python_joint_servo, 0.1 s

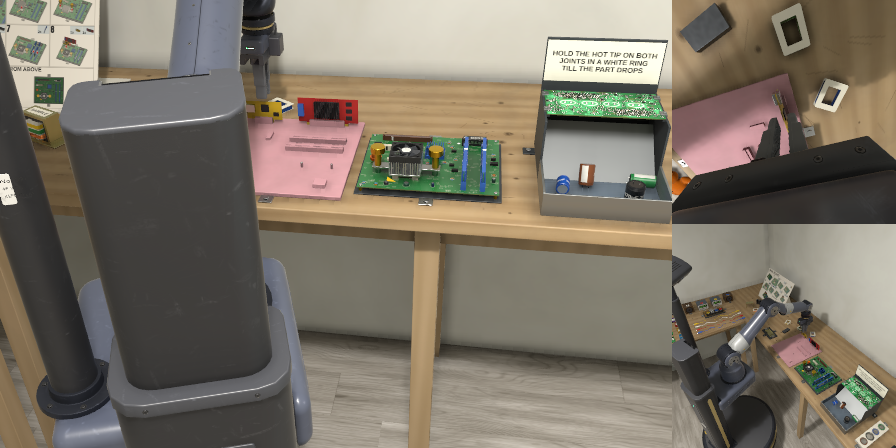R joints 12 61 44 0 75 -82, 670 -127 878, 0 0 -100, 94 -34 0, 14. Torso joints 463. Base. Camera -712 -55 1469, 82 -12 -55, -17 -98 -3
arm.servo_j([0.207, 1.073, 0.761, 0.000, 1.308, -1.426])
arm.gripper.move(0.014)
torso.move(0.463)
base.move(0.000, 0.000, 0.000)

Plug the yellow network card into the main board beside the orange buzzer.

arm.servo_j([0.206, 1.080, 0.769, 0.000, 1.293, -1.426])
